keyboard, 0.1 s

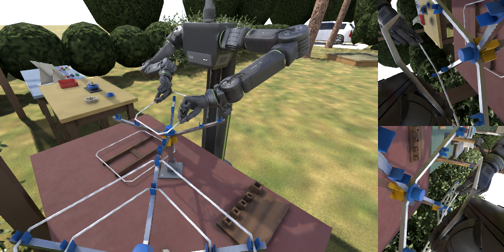R -141 302 722, -62 54 -57, 68 0 -73, 0, tips 12 36 104, 20 41 105, 5 42 104, -8 36 47, -18 35 43. L -23 301 537, -61 54 -58, 69 1 -72, 0, tips 12 -33 104, 19 -40 105, 5 -38 103, -9 -36 47, -18 -35 43. Base. Camera 641, 0 52 86, 100 -1 0

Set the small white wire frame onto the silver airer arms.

R> f1
